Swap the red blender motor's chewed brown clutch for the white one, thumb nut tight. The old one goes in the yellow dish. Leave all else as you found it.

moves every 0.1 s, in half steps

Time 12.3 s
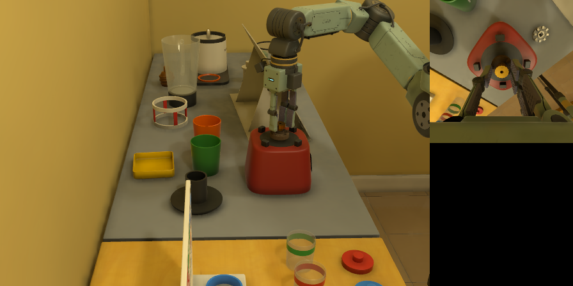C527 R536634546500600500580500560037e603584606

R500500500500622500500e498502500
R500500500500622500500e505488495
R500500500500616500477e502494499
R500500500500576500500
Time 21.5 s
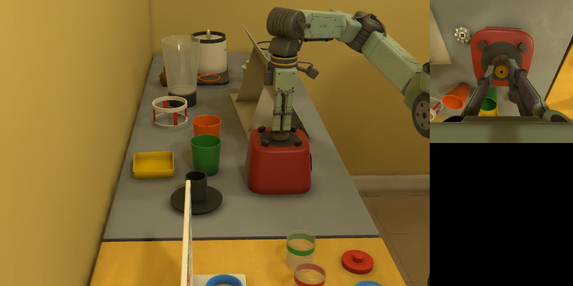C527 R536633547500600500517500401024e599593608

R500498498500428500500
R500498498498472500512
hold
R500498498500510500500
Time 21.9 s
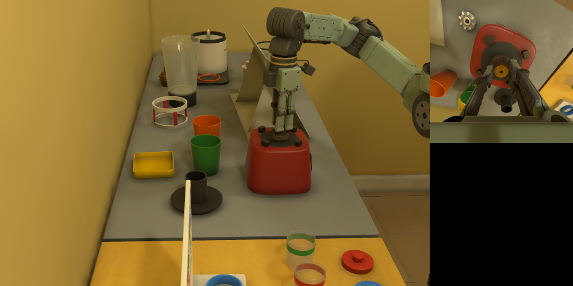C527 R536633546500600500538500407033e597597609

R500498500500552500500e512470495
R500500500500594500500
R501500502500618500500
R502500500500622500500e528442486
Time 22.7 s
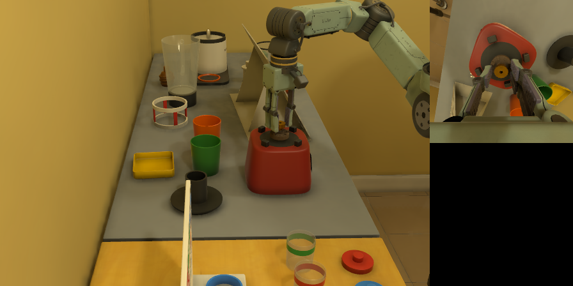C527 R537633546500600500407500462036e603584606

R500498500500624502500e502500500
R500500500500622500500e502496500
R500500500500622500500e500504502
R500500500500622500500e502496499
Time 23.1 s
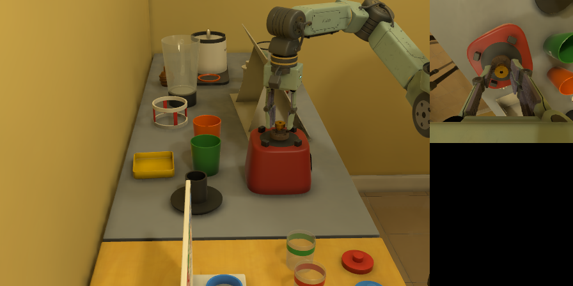C527 R537633546500600500413500549036e603584606

R500500500500622500500e504498501
R500500500500620500500e500504502
R500500500500622500500e500502502
R500500500500624500500e500502502
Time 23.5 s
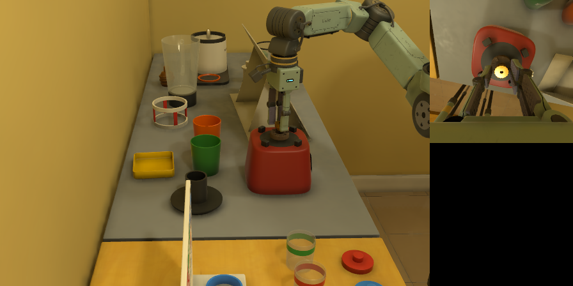C527 R537633546500600500483500599036e603584606

R500500500500624500500e502498500
R500502500500620500500e502496499
R500500500500624500500e500502500
R500498500500624500500e498506501
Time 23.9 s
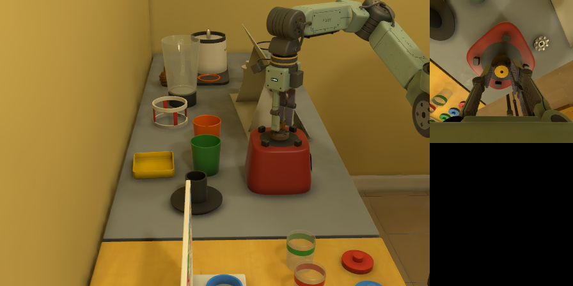C527 R537633546500600500565500576036e603584606

R500500500500622500500e500502500
R500500500500622500500e498502500
R500500500500622500500e505488497
R500500500500612500477e502494499
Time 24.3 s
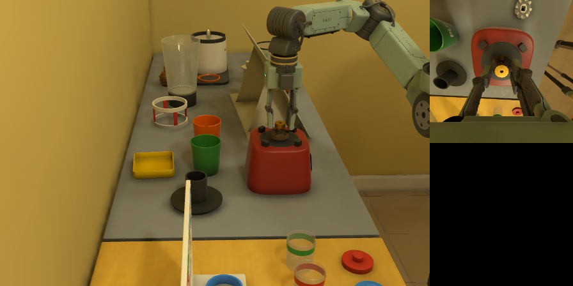C527 R537633546500600500600500498036e604584606

R500500500500576500500
R500500500500532500500
hold
R500500500
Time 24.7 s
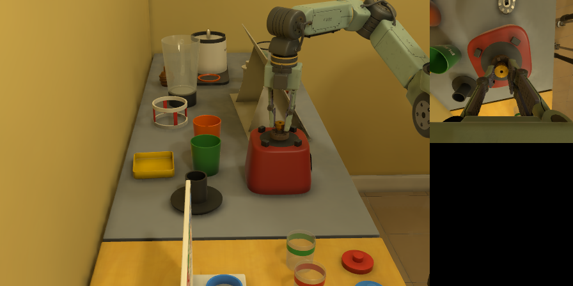C527 R537633546500600500597500474025e604583606

hold
hold
hold
hold
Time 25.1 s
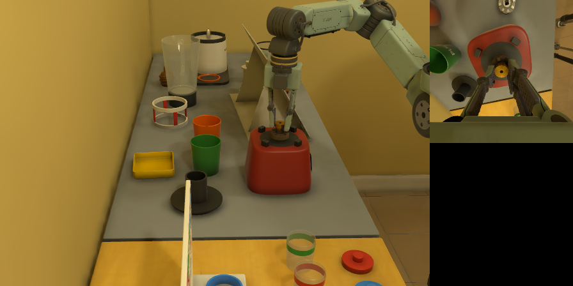C527 R537633546500600500597500474024e604583606

R500500500500450500500e485530509
R500500500500400500500
R500500500500376500500
R500500500500378500500e486530507
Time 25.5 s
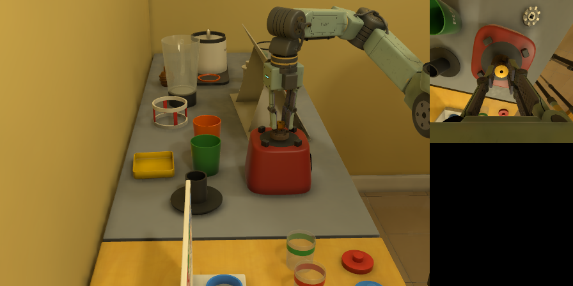C527 R537633546500600500591500542024e600591608

R500500500500380500500e491516502
R500500500500378500500e496504499
R498500500500376500500e500500500
R498500500500378500500e500500500
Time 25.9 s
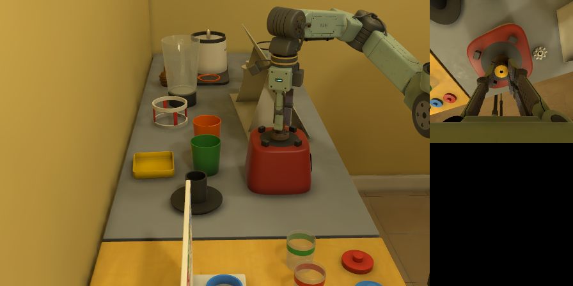C527 R537633546500600500526500597024e599592608

R498500500500378500500e502494499
R498500500500376500500e500498500
R498500500500376500500e500502502
R498500500500378500500e500500500
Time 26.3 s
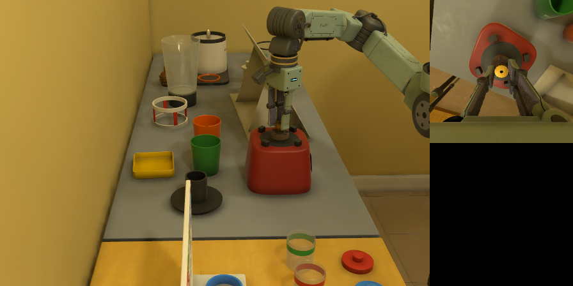C527 R537633546500600500440500580024e599592608

R498500500500376500500e500504502
R498500500500376500500e500498500
R498500500500376500500e502492499
R498500500500378500500e500498500
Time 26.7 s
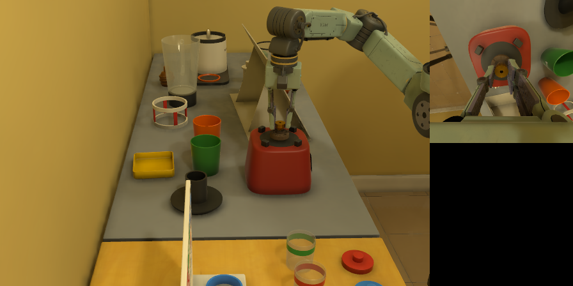C527 R537633547500600500400500504024e599592608

R499500498500376500500e500498500
R499500498500376500500e496506501
R499500498500378500500e500500500
R499500498500376500500e496504499
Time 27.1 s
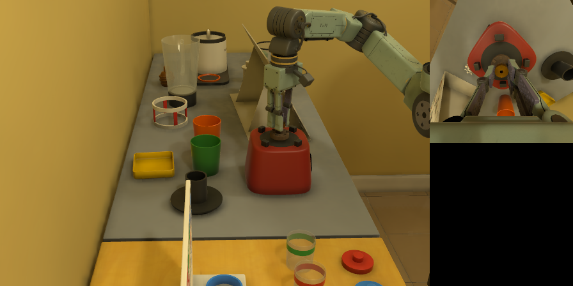C527 R537633547500600500434500425024e599593608

R499500498500376500500e500500500
R500500498500376500500e502494499
R500500498500376500500e498506501
R500500498500384500500
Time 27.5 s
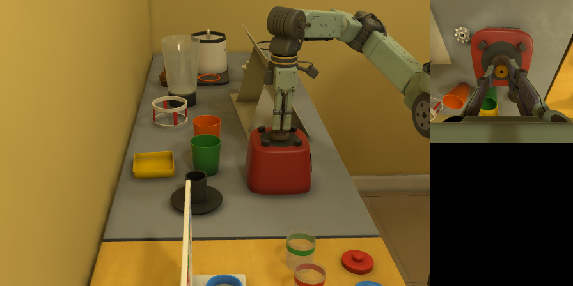C527 R537633546500600500507500400024e599593608

R500500498500426500500
R500500498500472500512
hold
R500500500500510500500
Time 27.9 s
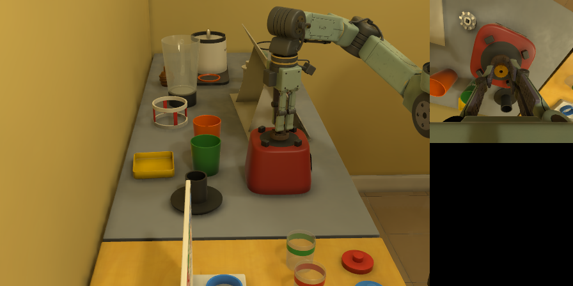C527 R537633546500600500538500408032e597597609

R500500500500552500500
R500500500500596500500e522452493
R500498500500616500500
R500498500500620500500
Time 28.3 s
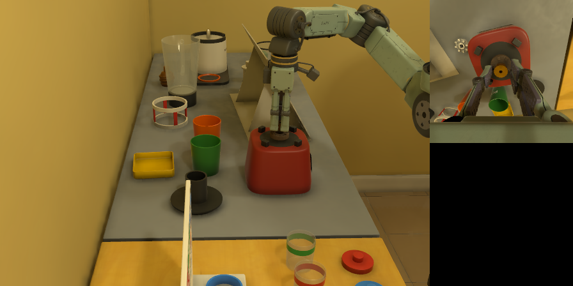C527 R537633546500600500472500404036e601589607

R500500502498622500500e518468492
R500500500498622500500e509486496
R500500500500620500500e502498500
R500500500500624500500e500500500
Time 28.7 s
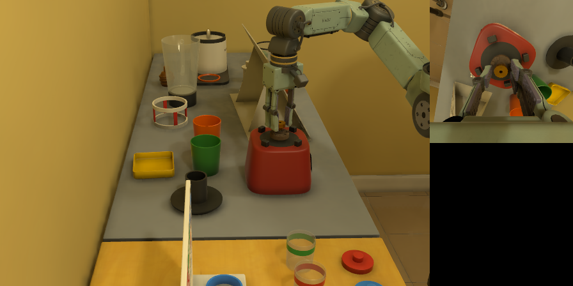C527 R537633546500600500408500462036e603584606

R500500500500622500500e502498500
R500500500500622500500e502500500
R500500500500624500500e498506501
R500500500500624500500e504498501
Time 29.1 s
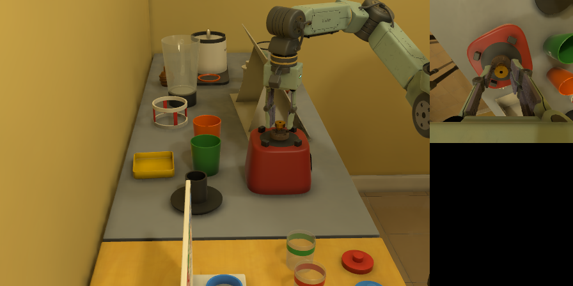C527 R537633546500600500412500548036e603584606

R500500500500624500500e502498500
R500500500500624500500e500502502
R500500500500622500500e500500500
R500500500500622500500e500502500
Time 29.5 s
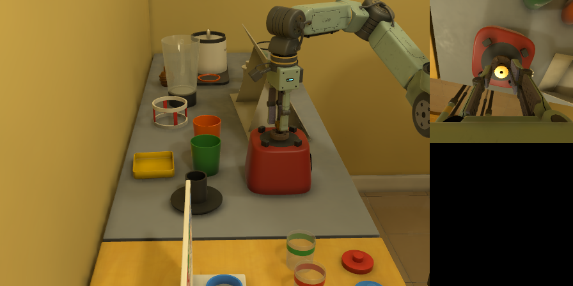C527 R536633546500600500482500598036e603584606

R500500500500620500500e500500500
R500500500500622500500e502496499
R500500500500622500500e500500500
R500500500500624500500e495510503
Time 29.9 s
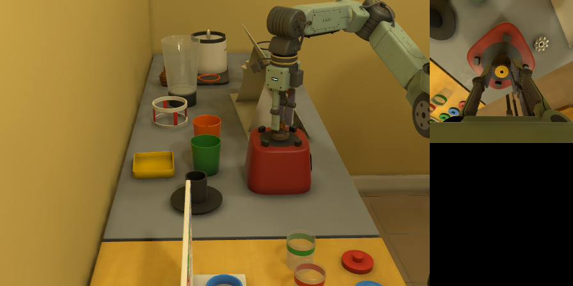C527 R537633546500600500565500576036e603584606

R500500500500622500500e499496498
R500502500500624500500e500496498
R500500500500624500500e505490497
R500500500500614500477e500500500
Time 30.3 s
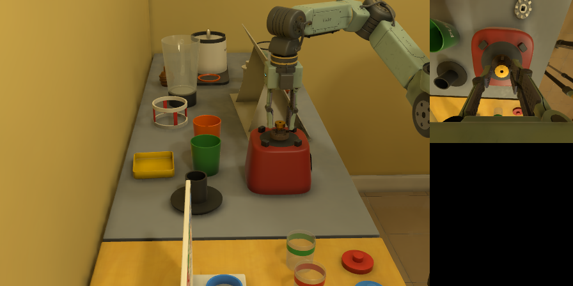C527 R536633546500600500600500498036e604583606

R500500500500574500500
R500500500500530500500
hold
R500500500500500500500
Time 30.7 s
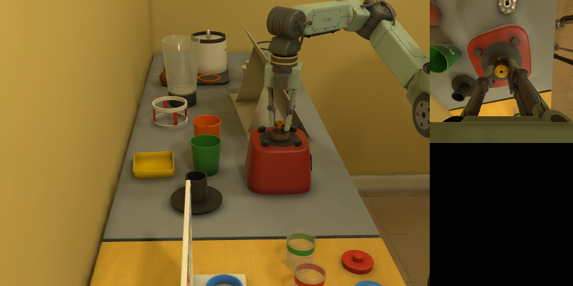C527 R537633546500600500597500475025e604583606

hold
hold
hold
hold
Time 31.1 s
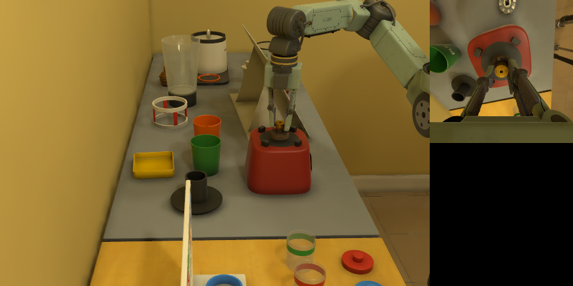C527 R537633546500600500597500475025e604583606

R500498500500450500500e487530509
R500498500500400500500
R500498500500382500500
R500498500500378500500e484528504
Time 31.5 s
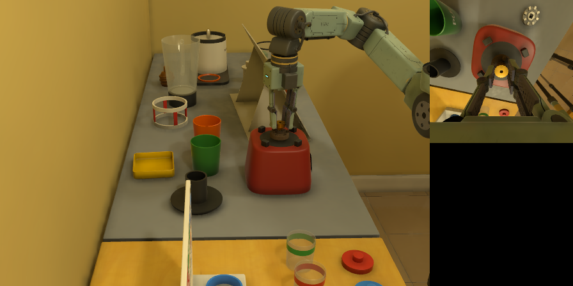C527 R537633546500600500591500541025e600591608

R498498500500376500500e491514502
R498498500500376500500e498500500
R498498500500378500500e502492499
R498498500500376500500e498500500
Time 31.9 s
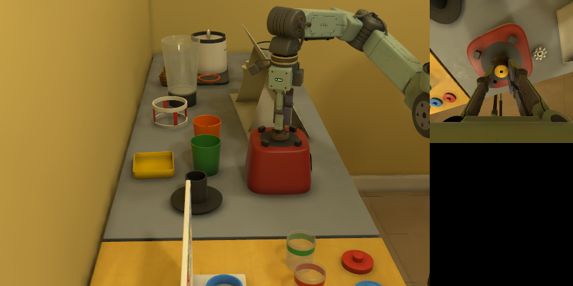C527 R537633546500600500525500597025e600592608

R498496500500378500500e500498500
R498496500500376500500e498500500
R498496500500380502500e500500500
R498496500500378502500e503490497
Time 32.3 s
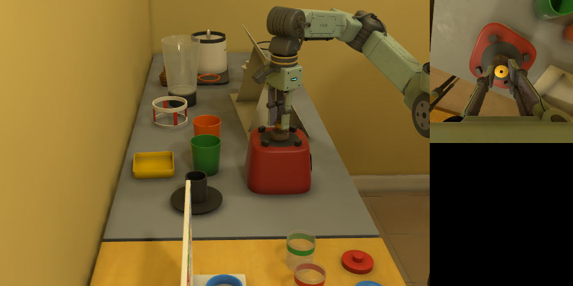C527 R537633546500600500440500580025e599593608

R498496500500376500500e500494498
R498496500500378500500e500498500
R499496498500376502500e498500500
R499496498500378502500e498502500
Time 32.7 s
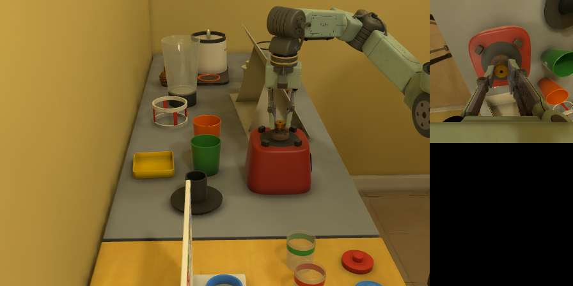C527 R537633547500600500401500514025e599592608

R499496498500378500500e502494499
R499494498498378500500e500496498
R499494498498378500500e500500500
R500494498500378500500e500498500
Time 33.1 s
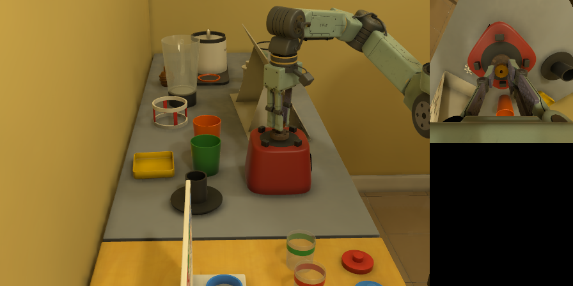C527 R536633546500600500434500425025e599592608

R500494498500378500500e496504501
R500498500500376500500e500498500
R498502500500378500500e496510501
R500500500500386500500e491518502
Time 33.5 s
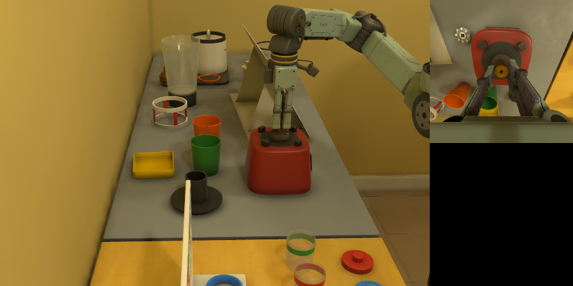C527 R536632546500600500517500401025e599593608

R500500500500426500500e494510501
R500498500500472500500
hold
R500500500500500500500
R500496500
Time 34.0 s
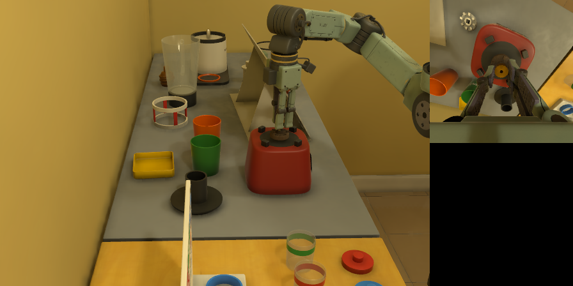C527 R537632546500600500538500408025e598594608

R501472496500502500500
R505450487500506502500
R518454451501518515500
R532472411499530529500
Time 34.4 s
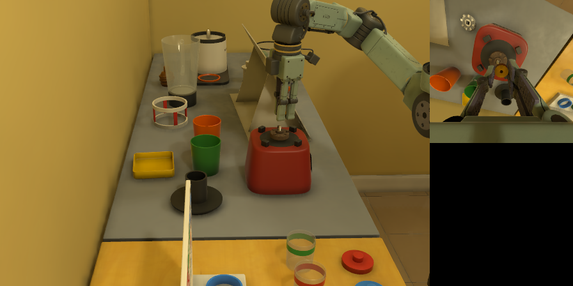C527 R538624542496600500533501406025e598589607

R541492384493544537500
R542510379483552535500e490472483
R544536381477556519500e446506478
R542562389474558498500e407532467
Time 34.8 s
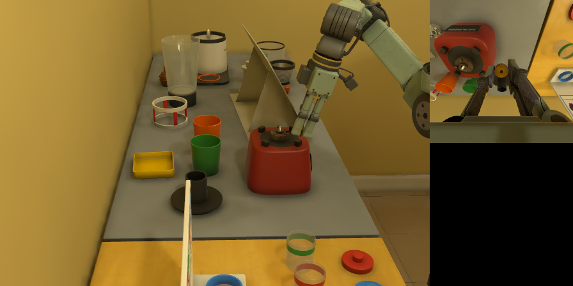C527 R547626518473596498497497400025e594583602

R532590411481558475500e396534456
R527610432493554461500e406520448
R519626457501546463500e425518453
R512626476503536472500e446526468
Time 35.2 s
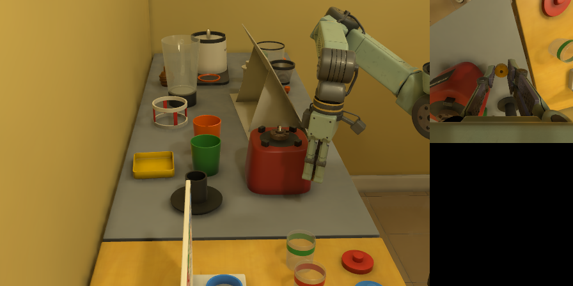C527 R553648503494600499459497409025e575588592

R506606491501520486500
R502582499
R502556500
R500534502
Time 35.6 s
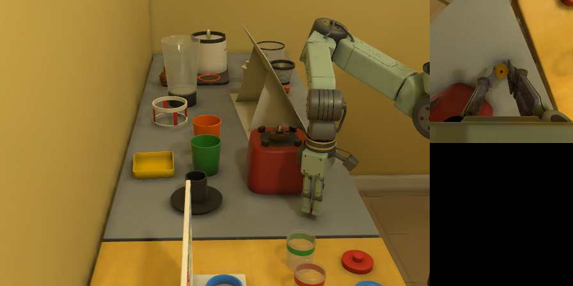C527 R553667502500600500451500413025e569594590

R500520500
R500510500
R500504500
hold
hold
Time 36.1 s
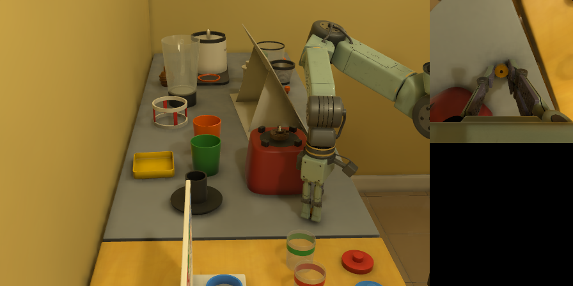C527 R553669502500600500451500413025e569595590

R500502500500500500515
hold
hold
hold
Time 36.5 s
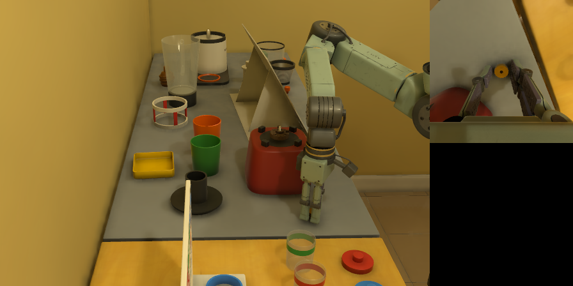C527 R553670502500600500451500413040e569595590

hold
hold
R500482500
R500454500
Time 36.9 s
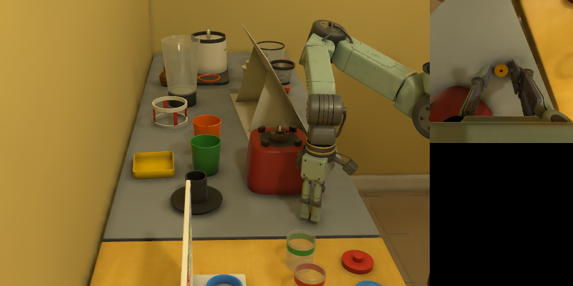C527 R553667502500600500451500413040e569595590

R498420501498498508500
R497390505497496520500e535472519
R492372515494494532518e544488531
R487368528491492537500e557498543
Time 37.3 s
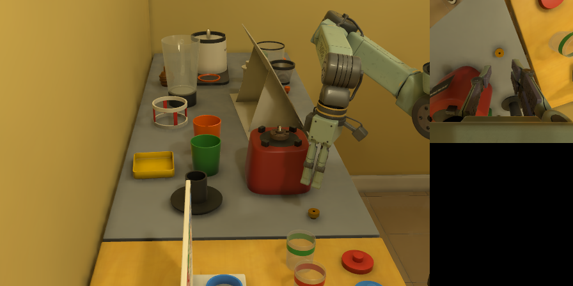C527 R552644503483599496455489412041e576590594

R479376551494490532500
R473392576504490517500
R465422599515492506500
R458454619523492499500
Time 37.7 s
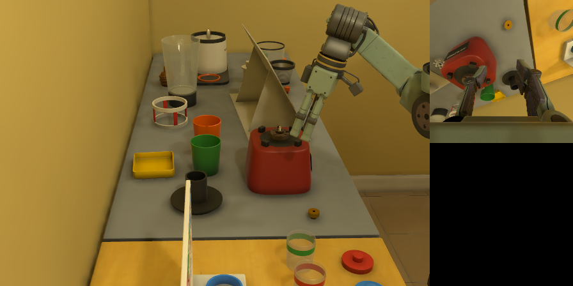C527 R547625517472596497462486409058e589590603

R456482629525494498500e573490530
R457500625520496501500e577494529
R467512601516496504500e561512527
R478526563
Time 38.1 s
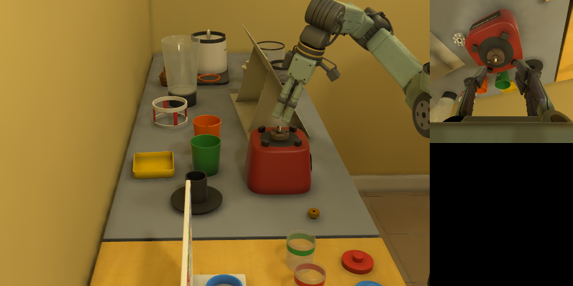C527 R539624543472595509466499406058e603591609

R488526532
hold
R500504502
R500502500
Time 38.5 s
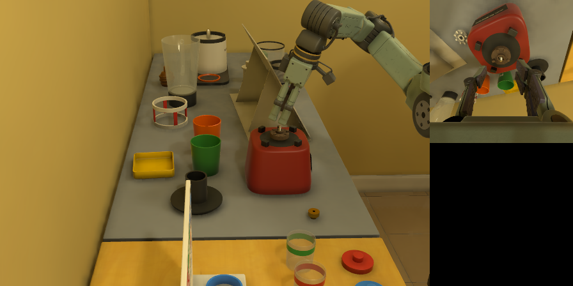C527 R538626546471595510466500406058e605594610

hold
hold
R500528500
R500556500
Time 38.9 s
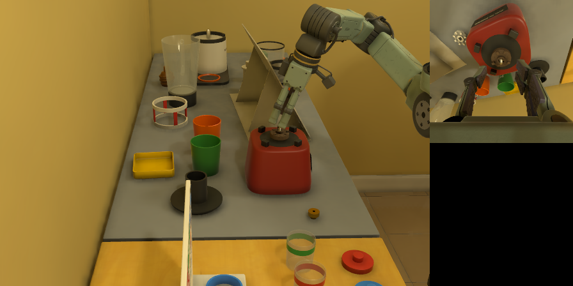C527 R538630546471595510466500406058e605595611

R500556500
R500540500
R500524500
R500516502
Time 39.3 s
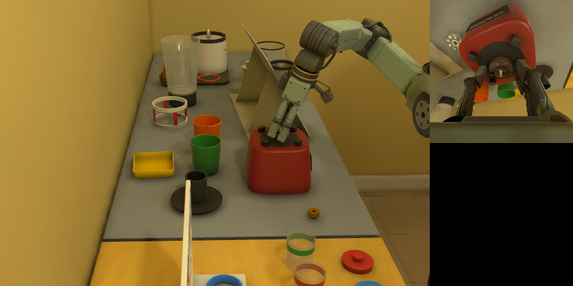C527 R537638546471595510466500406058e605599612

hold
R500502500
hold
R500500500500500500476
hold
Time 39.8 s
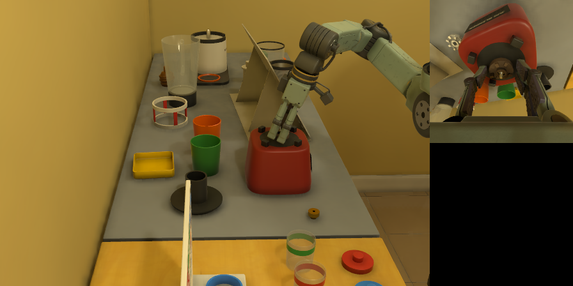C527 R537639546471595510466500406056e606600612

hold
hold
hold
hold
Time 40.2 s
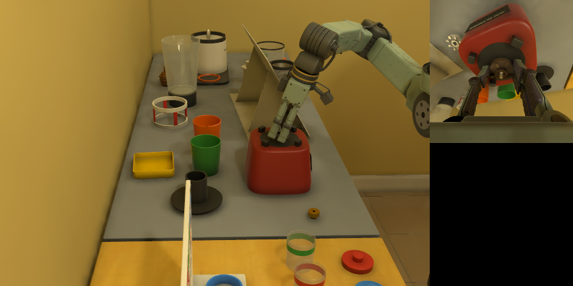C527 R537639546471595510466500406046e606600612

hold
hold
hold
hold
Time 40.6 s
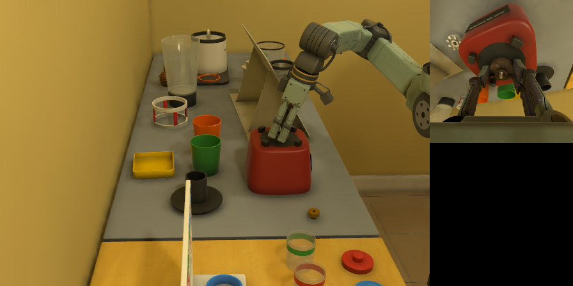C527 R537639546471595510466500406045e606600612

R500472500
R496440501
R470418505498504501500
R436418509496506501500
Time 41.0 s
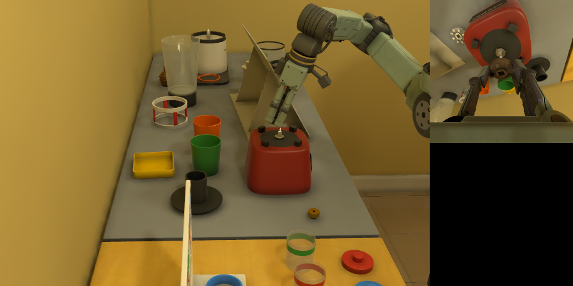C527 R533626547471595509464498407045e604595611

R400440514493510504500
R378470517492512508500
R363488522491514510500
R363498522493516511500
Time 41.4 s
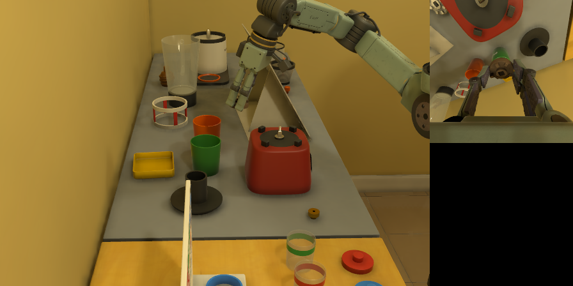C527 R508620551468595506456491410045e592592605

R358500523493518511500
R358502523495518511500
R362504524496518509500
R363510522497518505500
